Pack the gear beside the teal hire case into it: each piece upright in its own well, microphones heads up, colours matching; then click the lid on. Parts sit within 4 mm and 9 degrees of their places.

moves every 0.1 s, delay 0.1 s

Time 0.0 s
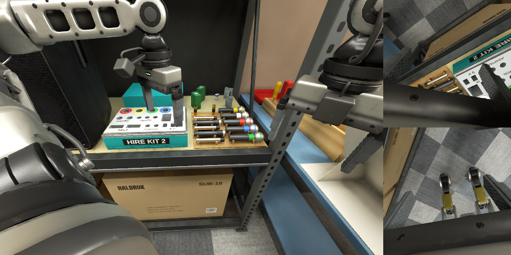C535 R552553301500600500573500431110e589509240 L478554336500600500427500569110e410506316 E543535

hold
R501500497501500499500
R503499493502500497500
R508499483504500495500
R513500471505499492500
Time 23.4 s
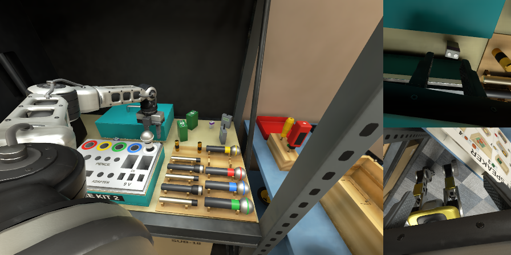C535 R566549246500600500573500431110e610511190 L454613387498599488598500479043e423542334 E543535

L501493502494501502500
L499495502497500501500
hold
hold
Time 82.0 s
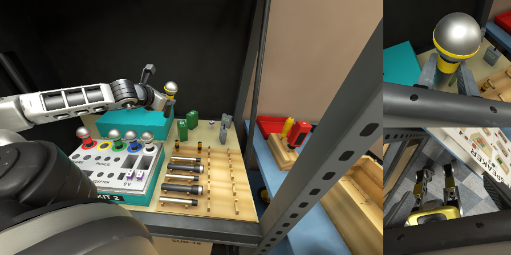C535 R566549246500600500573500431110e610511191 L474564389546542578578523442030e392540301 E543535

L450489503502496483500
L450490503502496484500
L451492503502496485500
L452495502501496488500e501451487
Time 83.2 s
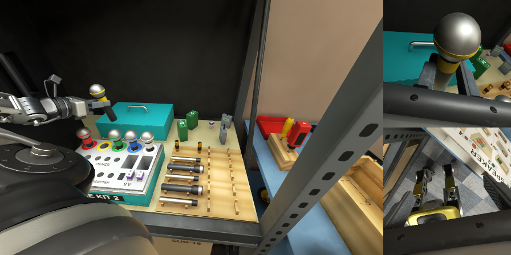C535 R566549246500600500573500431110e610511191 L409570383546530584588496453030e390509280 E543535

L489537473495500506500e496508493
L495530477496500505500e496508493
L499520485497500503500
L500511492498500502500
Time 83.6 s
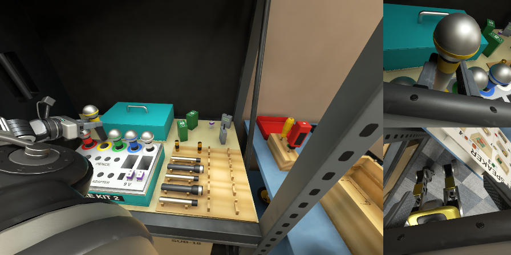C535 R566549246500600500573500431110e610511191 L405584373543538582588500453030e389512278 E543535

hold
L500500499
hold
hold
L500501500
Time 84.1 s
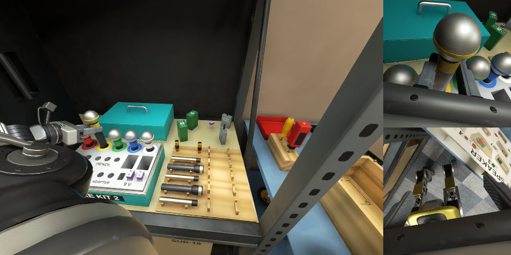C535 R566550246500600500573500431110e610511191 L405587371543541581588500453030e389512277 E543535

L501503500500500499500
L501507500
L500512500
L500519500
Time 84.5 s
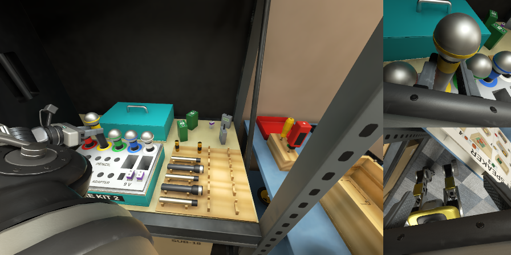C535 R566550246500600500573500431110e610511191 L405591371543540581588500453030e388515278 E543535

L500526500
L500530500e496524508
L501530500e496526506
L501522500e498518505
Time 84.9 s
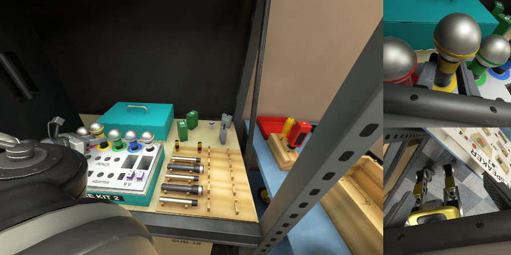C535 R566549246500600500573500431110e610511191 L405604371543540581588500453030e386525282 E543535

L500512500
L500505500
hold
hold
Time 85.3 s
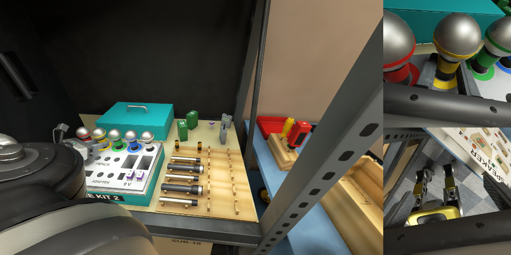C535 R566549246500600500573500431110e610511191 L405607371543540581588500453030e386527283 E543535

hold
hold
L500499499
hold
L500499499
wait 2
L500499500500500500510
L500499500500500500508
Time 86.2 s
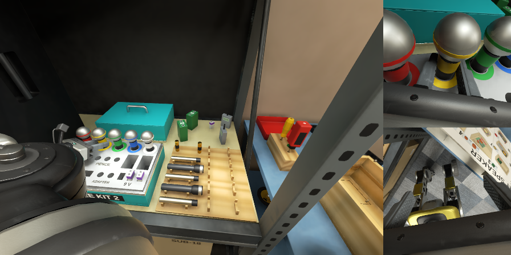C535 R566549246500600500573500431110e610511191 L405607371543540581588500453030e386527283 E543535

hold
hold
L499500499
L498496497
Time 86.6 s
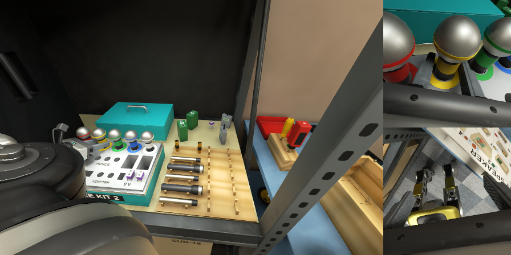C535 R566549246500600500573500431110e610511191 L405607371543540581588499453038e386527283 E543535

L497490493
L494482487
L492474482
L497470477500503501500
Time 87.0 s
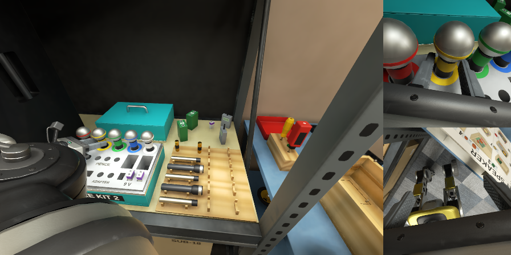C535 R566549246500600500573500431110e610511191 L403602368543541581589500453038e386523280 E543535

L508471474499507503500
L528481477499511505500
L546494483498513506500e508479501
L554503487498514507500e506486507
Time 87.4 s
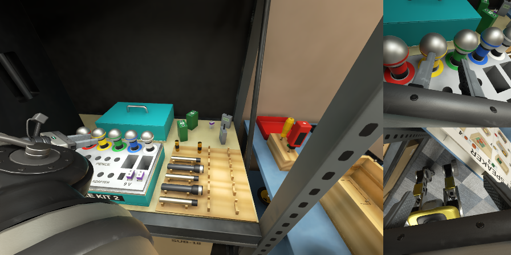C535 R566549246500600500573500431110e610511191 L407591357548544576584503445038e389509273 E543535

L555506488498514508500e503494506
L554507489498514508500
L554508490498513508500
L555509491497513509500
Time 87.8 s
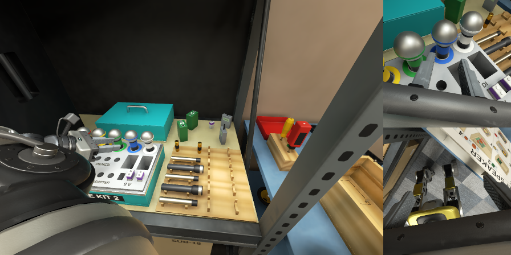C535 R566550246500600500573500431110e610511191 L435594351558553562568511427038e391506277 E543535

L554509491497514510500
L553509491497514510500
L553509491497513510500
L553509491497513511500
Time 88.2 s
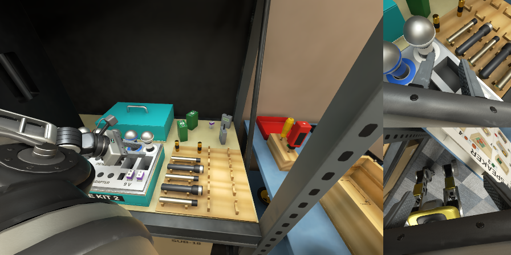C535 R566550246500600500573500431110e610511191 L456597348560563549551516416038e391509283 E543535

L553509491497513512500e506524540
L552509491496513512500e515520550
L551510490495512513500e521525554
L550510489495512513500
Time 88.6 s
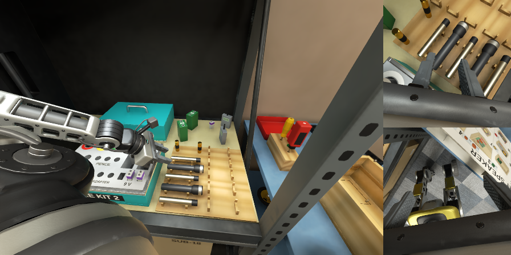C535 R566549246500600500573500431110e610511191 L482602343555578531527519406038e396523307 E543535

L549509489495512513500
L547509488495512513500
L546509487495512514500
L545509486495512514500
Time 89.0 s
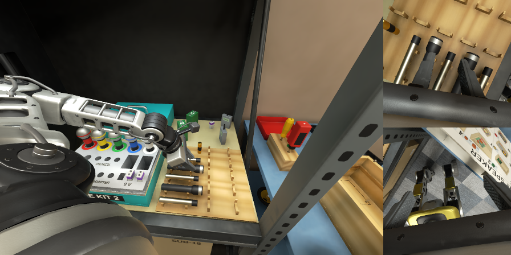C535 R566550246500600500573500431110e610511191 L504606338542589516506514401038e414543328 E543535

L543509484494512513500
L539510481494511513500
L534510481495510512500
L525508484496508509500e542509510
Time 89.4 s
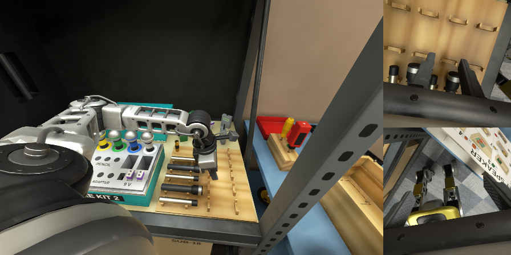C535 R566550246500600500573500431110e610511191 L522610330525597501486505401038e440556338 E543535

L515505489498505505500e527504505
L507502495499503502500
hold
hold
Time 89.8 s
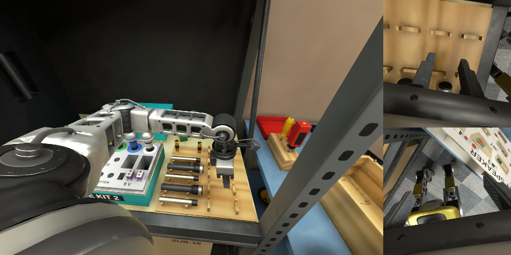C535 R566549246500600500573500431110e610511191 L528612326517598496479500402038e447557339 E543535

hold
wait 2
L500501500
hold
hold
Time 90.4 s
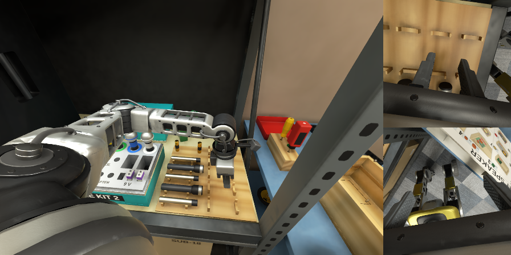C535 R566549246500600500573500431110e610511191 L528612326518598496479500402038e447557339 E543535

hold
B500500505
B500500518
L499500501 B500500536
R499500501 L498500501500499500500 B500500550
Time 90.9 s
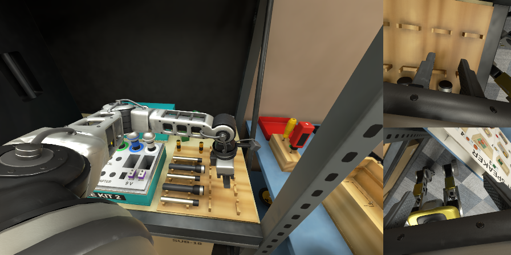C535 R566549246500600500573500431110e610511193 L528612326518598496479500402038e445557338 E543535

B500500557
B500500555
L500500500 B500500546
B500500530
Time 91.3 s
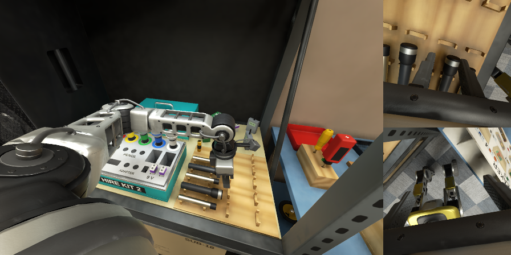C535 R566549246500600500573500431110e610511191 L528612326518598497480500402038e447557339 E543535

L501500500 B500500512
R501500499 L502500499
hold
hold
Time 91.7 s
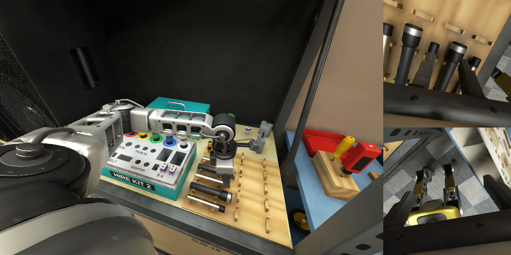C535 R566549246500600500573500431110e610511191 L528612326518598496479500402038e447557339 E543535

hold
L500494500501500502500
L499486499501501505500
L499474497502502509500
